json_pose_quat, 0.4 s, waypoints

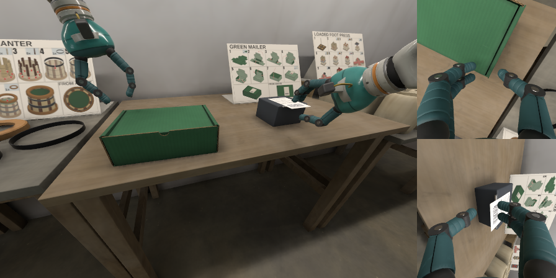R 491 -381 867, 81 2 -59, 59 1 81, 36, tips 0 -26 145, 12 27 146, -12 28 146. L 604 108 910, -11 -22 -97, -33 93 -17, 39, tips 0 29 146, 12 -26 147, -12 -28 147. Base. Head -15 31. Camera 190 -23 995, 83 -22 -52, -26 -97 0
{"right": {"position": [0.491, -0.381, 0.867], "rotation": [0.316, 0.626, 0.635, 0.325], "gripper": 0.036, "thumb": [0.000, -0.026, 0.145], "index": [0.012, 0.027, 0.146], "middle": [-0.012, 0.028, 0.146]}, "left": {"position": [0.604, 0.108, 0.910], "rotation": [0.071, 0.159, -0.980, 0.098], "gripper": 0.039, "thumb": [0.000, 0.029, 0.146], "index": [0.012, -0.026, 0.147], "middle": [-0.012, -0.028, 0.147]}, "base": [0.000, 0.000, 0.000], "head": [-0.263, 0.542]}

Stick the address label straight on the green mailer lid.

{"right": {"position": [0.483, -0.416, 0.863], "rotation": [0.359, 0.609, 0.612, 0.355], "gripper": 0.042, "thumb": [0.000, -0.030, 0.145], "index": [0.012, 0.029, 0.147], "middle": [-0.012, 0.029, 0.147]}, "left": {"position": [0.609, 0.090, 0.914], "rotation": [0.091, 0.210, -0.972, 0.059], "gripper": 0.024, "thumb": [0.000, 0.021, 0.146], "index": [0.012, -0.018, 0.147], "middle": [-0.012, -0.020, 0.147]}, "head": [-0.261, 0.542]}
